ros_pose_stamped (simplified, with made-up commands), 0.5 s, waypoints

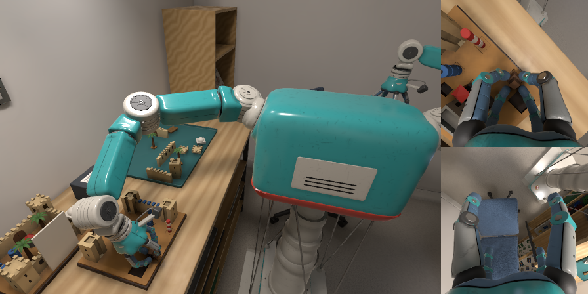R 344 -240 261, 0 0 -100, 0 100 0, 126, tips 0 -73 123, 72 0 123, 0 72 123, -72 0 123. L -340 435 44, 27 -31 -91, -6 -95 30, 26, tips 0 19 123, 19 0 123, 0 -20 123, -20 0 123. Base. Camera -661 158 632, 81 22 -54, 27 -96 1
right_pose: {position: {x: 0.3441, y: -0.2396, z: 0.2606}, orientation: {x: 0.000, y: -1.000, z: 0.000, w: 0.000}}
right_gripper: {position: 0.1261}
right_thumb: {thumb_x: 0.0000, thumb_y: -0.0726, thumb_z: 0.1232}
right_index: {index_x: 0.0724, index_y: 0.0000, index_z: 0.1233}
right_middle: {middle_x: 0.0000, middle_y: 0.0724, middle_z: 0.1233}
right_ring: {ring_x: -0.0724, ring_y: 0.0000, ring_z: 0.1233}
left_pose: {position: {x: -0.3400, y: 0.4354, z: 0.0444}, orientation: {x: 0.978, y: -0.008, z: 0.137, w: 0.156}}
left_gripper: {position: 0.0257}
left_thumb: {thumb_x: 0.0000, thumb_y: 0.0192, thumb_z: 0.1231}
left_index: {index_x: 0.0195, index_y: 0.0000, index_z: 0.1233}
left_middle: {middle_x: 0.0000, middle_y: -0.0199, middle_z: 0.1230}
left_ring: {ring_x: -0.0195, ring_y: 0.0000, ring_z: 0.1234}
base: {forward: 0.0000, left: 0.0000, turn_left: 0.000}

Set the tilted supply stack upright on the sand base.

right_pose: {position: {x: 0.3442, y: -0.2396, z: 0.2605}, orientation: {x: 0.000, y: -1.000, z: 0.000, w: 0.000}}
left_pose: {position: {x: -0.3401, y: 0.4355, z: 0.0446}, orientation: {x: 0.978, y: -0.008, z: 0.137, w: 0.156}}
left_gripper: {position: 0.0086}
left_thumb: {thumb_x: 0.0000, thumb_y: 0.0097, thumb_z: 0.1231}
left_index: {index_x: 0.0098, index_y: 0.0000, index_z: 0.1234}
left_middle: {middle_x: 0.0000, middle_y: -0.0110, middle_z: 0.1231}
left_ring: {ring_x: -0.0091, ring_y: 0.0000, ring_z: 0.1235}
base: {forward: -0.0001, left: 0.0000, turn_left: 0.000}
